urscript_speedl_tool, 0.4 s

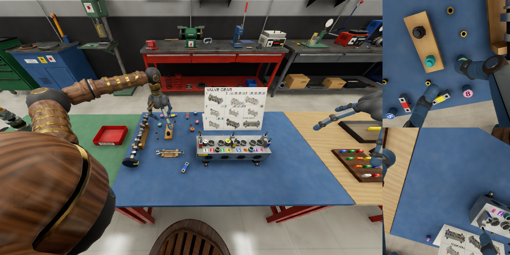R 640 391 340, 0 100 0, -94 0 35, 195, tips 0 -110 179, 146 0 157, 0 109 179, -146 0 157. L -200 576 659, 1 100 -1, -86 0 -51, 42, tips 0 31 179, 146 0 157, 0 -31 179, -146 0 158. Base. Head 20 46. Camera 693, 0 72 69, 100 0 0

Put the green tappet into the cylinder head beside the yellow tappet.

speedl(in_tool([-0.001, 0.000, 0.000, 0.00, 0.00, 0.00]), a=5) # right
rq_move(0) # right
set_thumb([0.000, 0.000, 0.000]) # right
set_index([0.000, 0.000, 0.000]) # right
set_middle([0.000, 0.000, 0.000]) # right
set_ring([0.000, 0.000, 0.000]) # right
speedl(in_tool([-0.084, 0.051, 0.083, -0.01, -0.01, 0.18]), a=5) # left
rq_move(199) # left
set_thumb([0.000, 0.000, 0.000]) # left
set_index([0.000, 0.000, 0.000]) # left
set_middle([0.000, 0.000, 0.000]) # left
set_ring([0.000, 0.000, 0.000]) # left
set_base([0.000, 0.000, 0.000])
set_head([0.00, 0.00])
